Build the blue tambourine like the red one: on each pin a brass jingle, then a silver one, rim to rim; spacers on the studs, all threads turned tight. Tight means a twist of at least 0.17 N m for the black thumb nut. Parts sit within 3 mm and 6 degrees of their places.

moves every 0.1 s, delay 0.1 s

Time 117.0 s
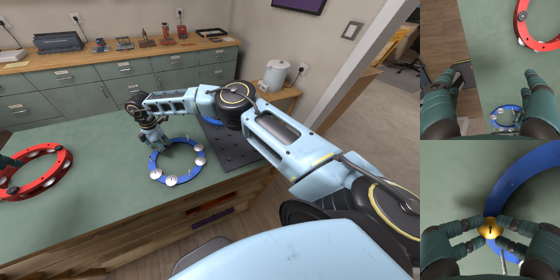C549 R445622346500600500585500448013t519485609i519515608m481515608r481486609e516552321 L380575281500600500477500597112t519566631i519434631m481434631r481566631e377538207 E474549

hold
hold
R501500500
hold
hold
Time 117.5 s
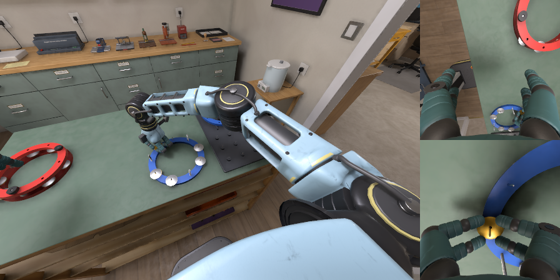C549 R445623346500600500585500448013t519485609i519515608m481515608r481486609e516552321 L380575281500600500477500597112t519566631i519434631m481434631r481566631e377538207 E474549

hold
R502499499r500503497
R502498499t500497500i500502500m500502500r500497499
R502496499t500491501i500508501m500508501r500491501
R502494499t500489502i500511502m500511502r500489502
R501489499r500490502
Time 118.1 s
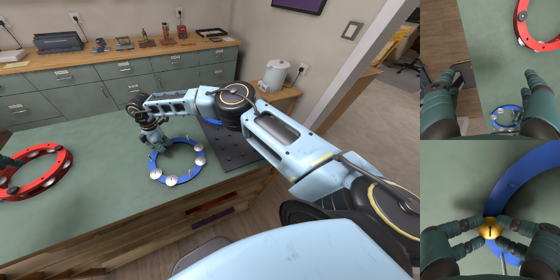C549 R445623346500600500585500448018t519483609i519517608m481517608r481483608e516552321 L380575281500600500477500597112t519566631i519434631m481434631r481566631e377538207 E474549

R501483500r500495501
R501476500
R506471500500501500500
R527470503500505500500
